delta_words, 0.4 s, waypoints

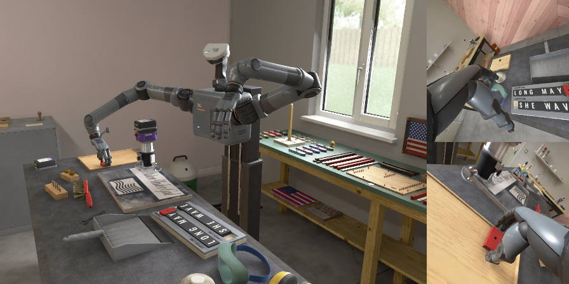R -598 645 1915, 1 100 -2, 62 -2 -79, 64, tips 17 6 124, 27 87 125, 6 87 125, -13 41 66. L 34 300 1236, 0 100 -1, 38 1 93, 96, tips 17 13 122, 29 -106 123, 6 -107 125, -18 -107 121. Base. Camera 674, 0 27 96, 100 -1 0

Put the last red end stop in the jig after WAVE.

R left 8 down 3 away 11 tipaway 0 open 1t500500500i500500500m500500500r500500499 L right 1 tipaway 0 B500500500
